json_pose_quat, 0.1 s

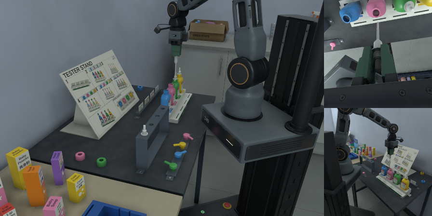R 198 -358 296, 0 0 -100, -58 -81 0, 13. Base. Camera 662 788 609, -30 -85 -44, -95 32 2
{"arm": {"position": [0.198, -0.358, 0.296], "rotation": [0.001, -0.952, 0.305, 0.002], "gripper": 0.013}, "base": [0.000, 0.000, 0.000]}

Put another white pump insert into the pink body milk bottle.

{"arm": {"position": [0.210, -0.364, 0.293], "gripper": 0.008}}
